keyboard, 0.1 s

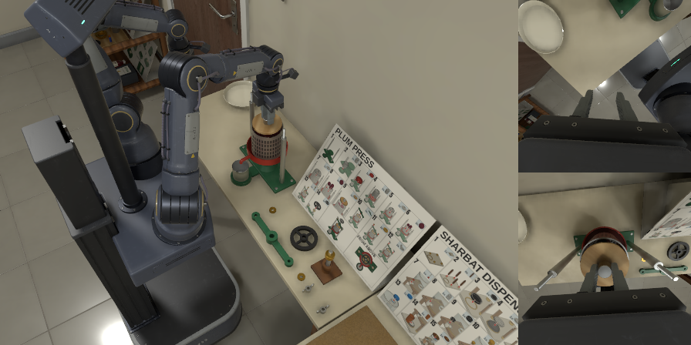R 20 995 1038, 0 100 0, 52 0 -85, 25. L -260 984 1207, 0 100 0, -24 0 -97, 43. Base. Camera 1236, -1 78 63, 100 1 0

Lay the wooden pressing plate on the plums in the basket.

R> f3 w1 x25
